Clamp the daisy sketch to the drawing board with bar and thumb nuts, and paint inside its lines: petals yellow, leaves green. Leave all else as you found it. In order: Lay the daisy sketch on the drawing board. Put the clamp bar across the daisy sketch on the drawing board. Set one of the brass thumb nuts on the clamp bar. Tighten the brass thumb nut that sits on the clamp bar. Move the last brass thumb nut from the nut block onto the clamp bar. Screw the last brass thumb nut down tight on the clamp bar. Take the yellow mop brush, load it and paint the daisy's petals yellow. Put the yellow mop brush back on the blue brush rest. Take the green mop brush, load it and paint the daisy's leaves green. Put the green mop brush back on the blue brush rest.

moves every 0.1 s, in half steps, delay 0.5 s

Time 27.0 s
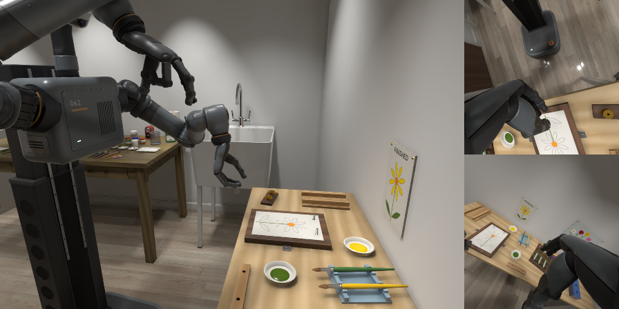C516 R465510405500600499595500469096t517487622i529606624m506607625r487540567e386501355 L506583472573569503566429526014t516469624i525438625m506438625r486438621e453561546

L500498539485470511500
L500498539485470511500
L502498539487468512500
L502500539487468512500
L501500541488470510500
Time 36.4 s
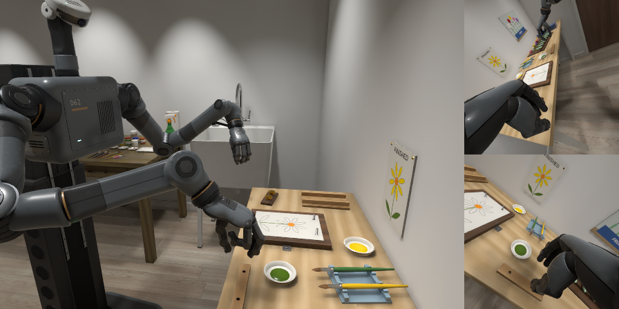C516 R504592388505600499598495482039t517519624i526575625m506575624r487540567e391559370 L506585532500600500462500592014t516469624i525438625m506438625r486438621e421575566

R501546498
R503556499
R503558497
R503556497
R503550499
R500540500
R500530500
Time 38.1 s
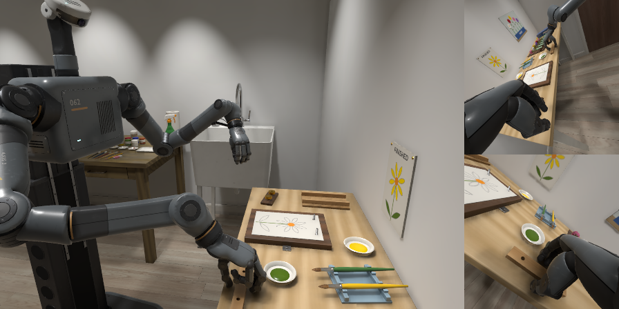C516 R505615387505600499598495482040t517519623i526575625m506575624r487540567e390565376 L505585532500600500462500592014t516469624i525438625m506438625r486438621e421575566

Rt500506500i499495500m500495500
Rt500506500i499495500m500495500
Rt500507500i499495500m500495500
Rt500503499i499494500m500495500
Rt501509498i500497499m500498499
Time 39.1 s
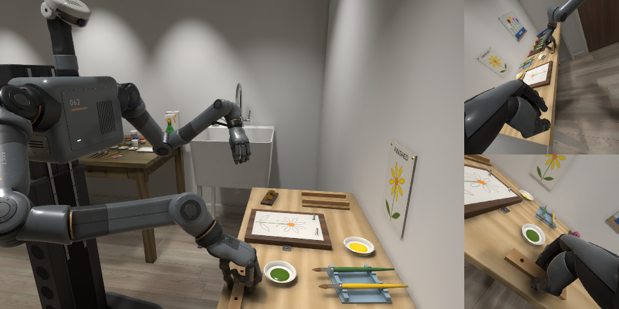C516 R504615387505600499598495483023t516522624i525562625m506562625r487540567e390565376 L505585532500600500462500592014t516469624i525438625m506438625r486438621e421575566

R494460500t502521494i499488496r500500497
R491446501
R491434501r500500497
R491442501
R493458502
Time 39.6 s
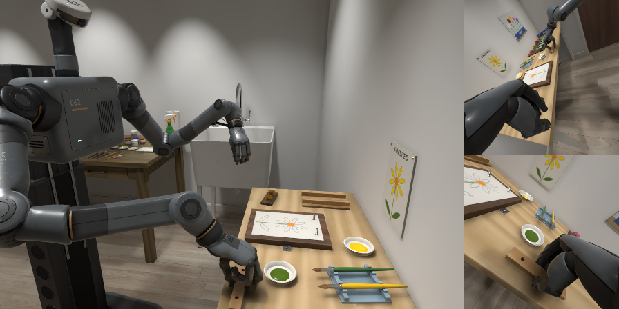C516 R504612387505600499598495482021t517525623i525563625m506562624r487540562e389564374 L506585532500600500462500592014t516469624i525438625m506438625r486438621e421575566

R496476500r500501499
R497492501
R500498500
Rr500501499
B500500501
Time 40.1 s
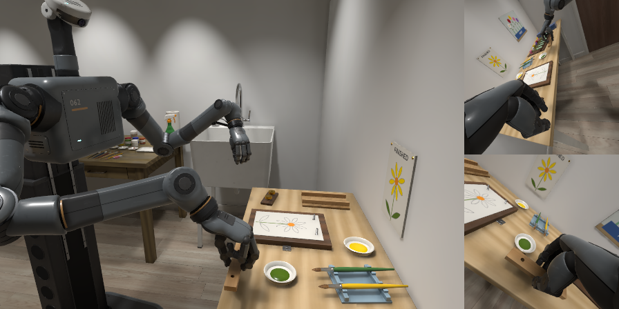C516 R502598387505600499598495482021t516525623i525562625m506562624r487540558e388561371 L506585532500600500462500592014t516469624i525438625m506438625r486438621e422575566

B503500506
B508500517
R502502501 B515500533
R505502504 L503504503 B521501547
B526501558
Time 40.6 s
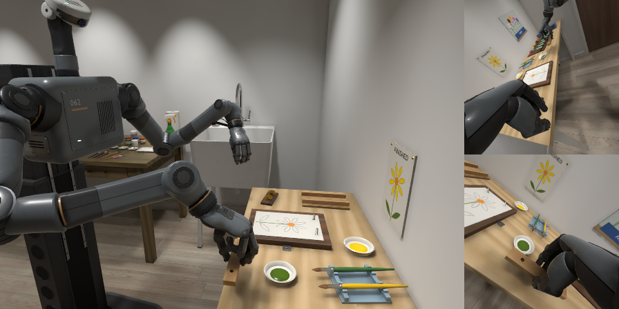C516 R502597387505600499598495482021t516525623i525562625m506562624r487542557e388560370 L506585532500600500462500592014t516469624i525438625m506438625r486438621e422575566

R505502504 B529502565
R501500503 L499500502 B532502570
L497498501 B534502573
B534502572
B532502569
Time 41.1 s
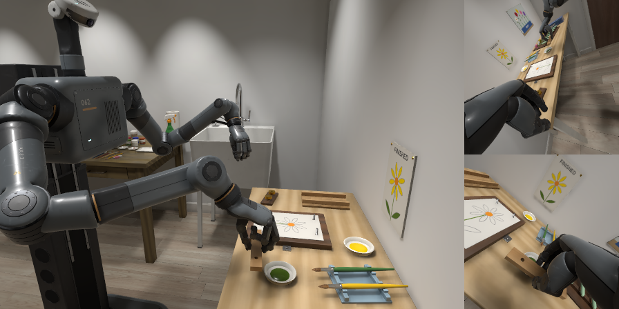C516 R522597405505600500600495496021t516525623i525562625m506562624r487542557e412560373 L506585549500600500450500586014t516469624i525438625m506438625r486438621e418575571

B530502564
B526502555
B520501544
L499498497 B514501530
R498498495 L500498496 B508501515
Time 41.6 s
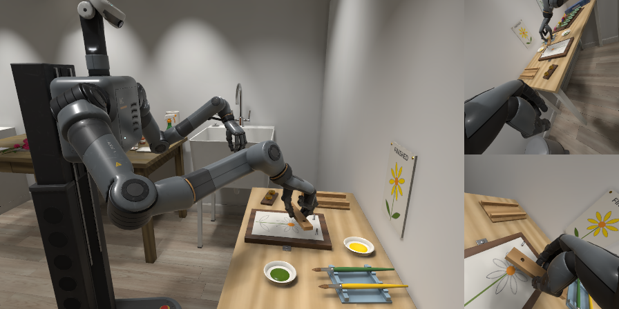C516 R555597448505600501597495523021t516525623i525562625m506562624r487542557e457560387 L501585582500600500428500570014t516469624i525438625m506438625r486438621e410575580

R497498492
L500498496
hold
hold
hold
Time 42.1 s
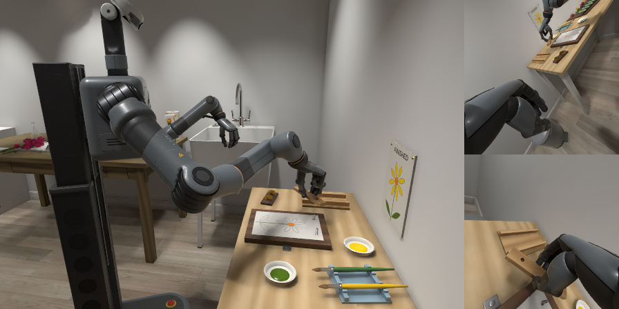C516 R568597475505600502593495537021t516525623i525562625m506562624r487542557e479560400 L494585600500600499419500558014t516469624i525438625m506438625r486438621e405575583

R500498483500512500500 B500500500
R497496463500526500500
R495496451500534500500
R497496447500536500500
R498500448499536502500
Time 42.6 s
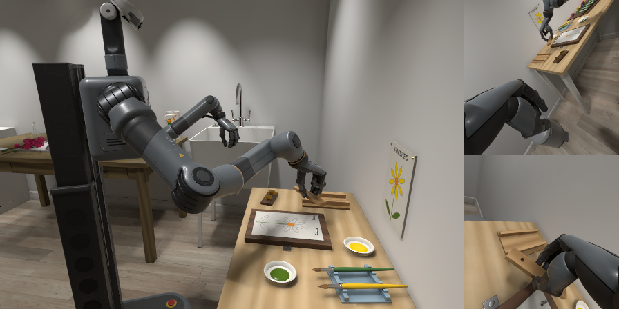C516 R567597474505600502593495537021t516525623i525562625m506562624r487542557e480560400 L494585599500600500419500558014t516469624i525438625m506438625r486438621e405575584

R497506447499536502500
R497512447500536500500
R497518447500534500500
R496524454499524502500
R496526464499514502500
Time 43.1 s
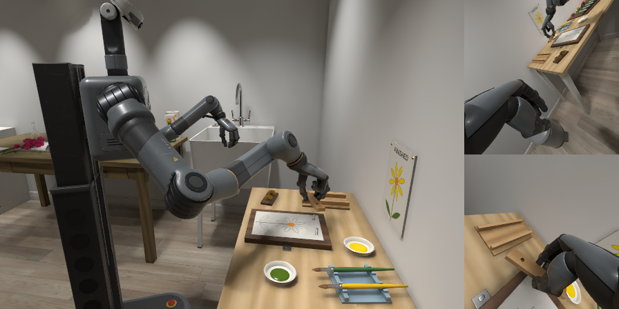C516 R567596461505600501600495507021t516525623i525562625m506562624r487542557e475563397 L494585599500600500419500558014t516469624i525438625m506438625r486438621e405575584

R499518480
R500506494498500499500
hold
hold
R501504498
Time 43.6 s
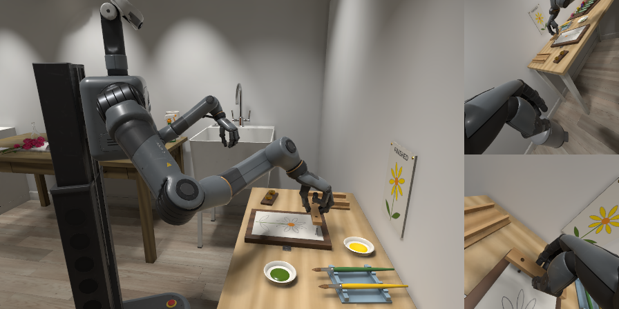C516 R566601448504600500598496482021t516525623i525562625m506562624r487542557e470566395 L494585599500600500419500558014t516469624i525438625m506438625r486438621e405575584

R501508496
R501508496501500498500
R501508498
R498510499
R498510499
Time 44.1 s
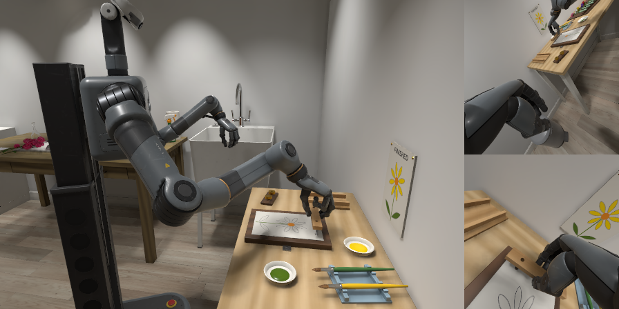C516 R566602448504600499598495482021t516525623i525562625m506562624r487542557e470566395 L494585599500600500419500558014t516469624i525438625m506438625r486438621e405575584

R500508500
R500508500
R500510500
R500512500e501498498
R500514500
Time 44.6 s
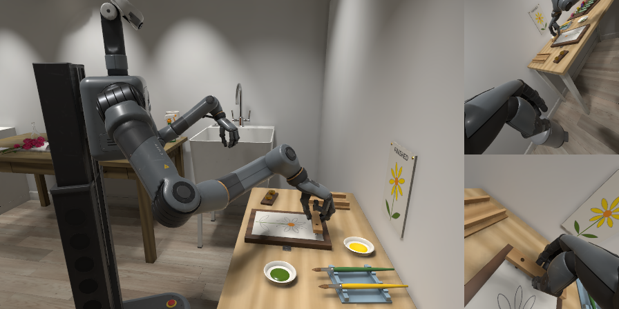C516 R566605447505600500598495482021t516525623i525562625m506562624r487542557e469566394 L494585599500600500419500558014t516469624i525438625m506438625r486438621e405575584

R500514500
hold
hold
hold
R500500500t501511498i500494498m500495498
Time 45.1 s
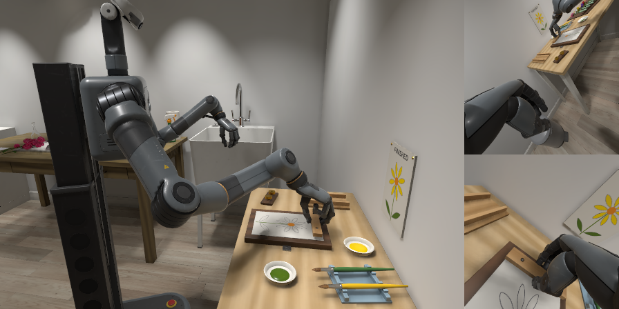C516 R566608447505600500598495482021t516525623i525562625m506562624r487542557e469567395 L494585599500600500419500558014t516469624i525438625m506438625r486438621e405575584

Rt500501500i500499500m500499500
Rt500499500i500501500m500501500
Rt500499500i500502500m500502500
Rt500499500i500502500m500502500
Rt500498500i500503500m500503500
Rt501494500i501508500m500508500r500499504
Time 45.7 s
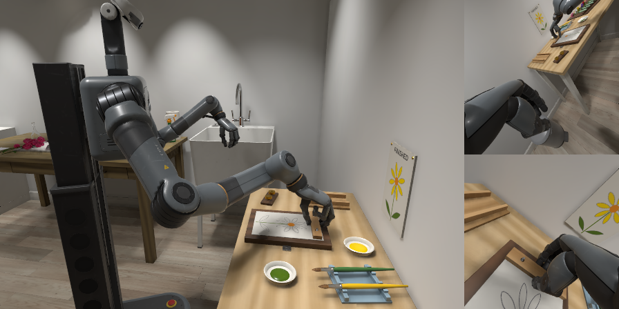C516 R566610447505600500598495482021t516525624i525562625m506562624r487542557e468567395 L494585599500600500419500558014t516469624i525438625m506438625r486438621e405575584

Rt501496500i501508500r500499505
Rt501499500r500499505
Rt500502500m500502500r500499506
R500494500
R500484500
R500474500r500500502
